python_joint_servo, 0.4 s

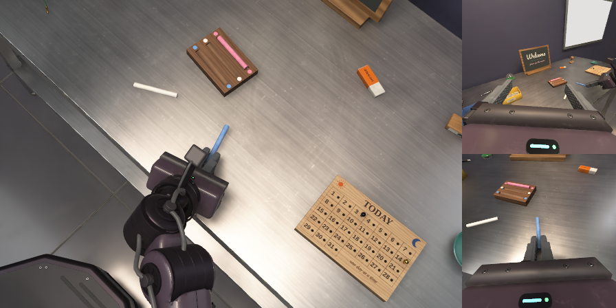R joints 30 46 -54 116 -22 -54 -105, 545 -90 869, 73 21 -65, 28 -96 0, 8. L joints -19 26 46 133 -61 3 -136, 464 297 1074, 85 -51 -13, -52 -84 -17, 110. Torso joints 699. Camera 346 -274 1668, 27 19 -94, 68 -73 5
right.servo_j([0.525, 0.802, -0.949, 2.021, -0.383, -0.941, -1.828])
right.gripper.move(0.008)
left.servo_j([-0.336, 0.454, 0.805, 2.315, -1.071, 0.060, -2.379])
left.gripper.move(0.110)
torso.move(0.699)

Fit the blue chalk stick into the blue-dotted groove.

right.servo_j([0.568, 0.774, -0.827, 2.021, -0.646, -0.874, -1.735])
right.gripper.move(0.007)
